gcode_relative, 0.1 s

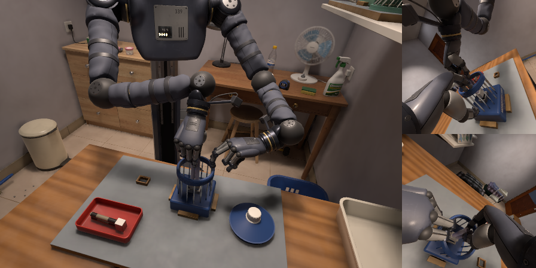R 552 -15 182, 0 2 -100, 85 -53 -1, 0, tips 15 35 124, 16 54 125, 6 45 63, -10 43 57, -22 41 51. L 556 69 156, -3 -51 -86, 7 86 -51, 47, tips 15 -16 124, 23 -78 126, 6 -78 125, -10 -41 66, -21 -39 59. Base. Camera 1008 -162 614, -78 27 -57, 29 96 6

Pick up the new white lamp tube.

T1 G91 G1 X0.1 Y0.5 Z-2.0 A0.3 B0.0 C0.0 S0.0
T2 G91 G1 X0.0 Y0.0 Z0.0 A0.0 B0.0 C0.0 S32.5
